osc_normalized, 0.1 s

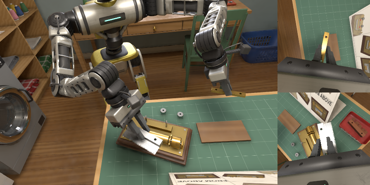R 608 -69 961, 42 29 -86, 56 -83 0, 20. L 574 273 959, 32 36 -87, 74 -67 0, 15. Base. Camera 890 -144 1413, -69 19 -70, 36 93 -10

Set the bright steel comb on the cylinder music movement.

[-0.032, 0.029, -0.010, 0.000, 0.002, 0.021, 0.84, 0.000, 0.000, 0.000, 0.000, 0.000, 0.000, 0.87, 0.000, 0.000, 0.000]
